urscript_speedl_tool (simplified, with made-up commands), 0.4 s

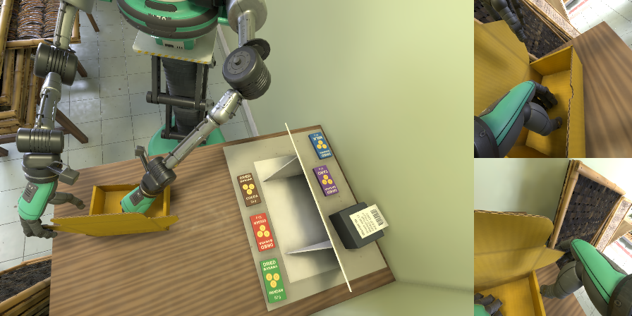R -366 618 85, 17 97 -19, -56 -6 -82, 68, tips 15 6 124, 21 88 125, 4 90 125, -12 88 121, -27 88 109. L -228 749 149, -2 100 -1, 80 2 60, 27, tips 15 -25 124, 21 -67 125, 4 -67 125, -12 -68 122, -27 -70 109. Base. Camera 1606, 11 91 41, 99 -12 0

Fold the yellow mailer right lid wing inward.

right: speedl(in_tool([-0.026, -0.080, -0.003, 0.15, -0.04, 0.00]), a=5)
right: rq_move(79)
right: set_thumb([0.000, 0.000, 0.000])
right: set_index([0.000, 0.000, 0.000])
right: set_middle([0.001, -0.005, 0.000])
right: set_ring([0.000, 0.000, 0.000])
right: set_little([0.000, 0.000, 0.000])
left: speedl(in_tool([0.000, 0.000, 0.000, 0.00, 0.00, 0.00]), a=5)
left: rq_move(191)
left: set_thumb([0.000, 0.000, 0.000])
left: set_index([0.000, 0.000, 0.000])
left: set_middle([0.000, 0.000, 0.000])
left: set_ring([0.000, 0.000, 0.000])
left: set_little([0.000, 0.000, 0.000])
set_base([0.000, 0.000, 0.000])
